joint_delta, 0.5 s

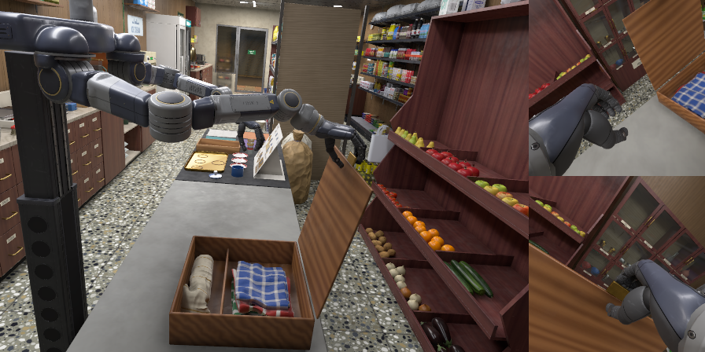R joints 20 82 -77 46 40 -39 41, 809 -164 469, 42 1 -91, 91 1 42, 28, tips 15 25 124, 21 68 125, 4 69 125, -13 69 122, -28 71 109. L joints 72 81 -100 99 77 -34 19, 536 247 373, 11 -24 -96, -96 24 -17, 30, tips 15 -25 124, 21 -69 125, 4 -69 125, -12 -70 122, -27 -72 109. Torso joints 810. Base. Camera 537 -1126 745, 4 94 -33, 100 -2 8

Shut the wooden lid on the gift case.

R545490501595466458539472t503528490i500486497m500493498r500493499l500496500 L501500500500500500500500t500501500i500500500m500499500r500500500l500500500 B500500500
